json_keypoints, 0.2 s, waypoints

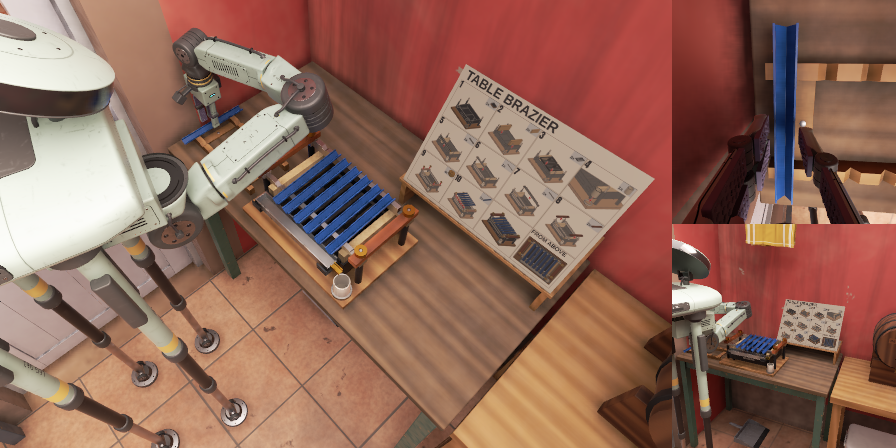R 415 408 55, -2 8 -100, 27 -96 -8, 29. Base. Camera 281 -621 1022, 25 48 -84, 89 -46 0
{"arm": {"points": [417.5, 398.5, 174.5, 408.7, 431.1, 56.8, 421.9, 384.5, 53.0]}, "base": [0.0, 0.0, 0.000]}

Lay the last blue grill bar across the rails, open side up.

{"arm": {"points": [417.7, 398.7, 160.3, 409.2, 431.3, 42.6, 422.4, 384.7, 38.7]}, "base": [0.1, 0.4, 0.000]}
